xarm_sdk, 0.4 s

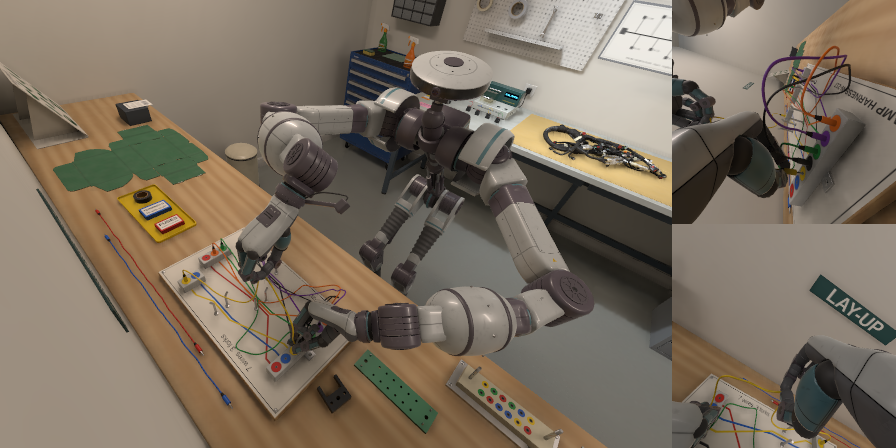R 912 58 253, 14 0 -99, 99 -1 14, 0, tips 23 50 134, 28 64 136, 9 56 78. L 900 163 84, 64 -22 -74, 0 96 -28, 0, tips 14 -51 151, 25 -71 156, 9 -56 79. Base. Camera 1136 402 777, -59 -45 -67, -68 73 11
right.set_servo_cartesian([912.4, 57.9, 253.2, 171.8, 0.1, 89.4])
right.set_gripper_position(0)
right.move_thumb(23.4, 50.2, 133.9)
right.move_index(28.2, 64.4, 135.6)
right.move_middle(8.8, 56.0, 78.5)
left.set_servo_cartesian([899.6, 163.0, 83.7, -159.1, 37.8, -167.1])
left.set_gripper_position(0)
left.move_thumb(13.5, -51.3, 151.1)
left.move_index(24.7, -70.9, 156.3)
left.move_middle(8.6, -55.7, 79.0)
base.move(0.0, 0.0, 0.0)

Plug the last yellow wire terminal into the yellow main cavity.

right.set_servo_cartesian([913.8, 58.3, 252.2, 171.9, 0.1, 89.4])
right.set_gripper_position(3)
right.move_thumb(28.1, 72.5, 119.7)
right.move_index(32.1, 44.2, 121.3)
right.move_middle(8.8, 56.0, 78.4)
left.set_servo_cartesian([898.2, 163.5, 87.6, -159.6, 37.4, -167.5])
left.set_gripper_position(90)
left.move_thumb(23.4, -33.8, 153.2)
left.move_index(23.1, -81.7, 153.9)
left.move_middle(8.7, -53.6, 88.4)
base.move(-0.1, 0.2, 0.0)
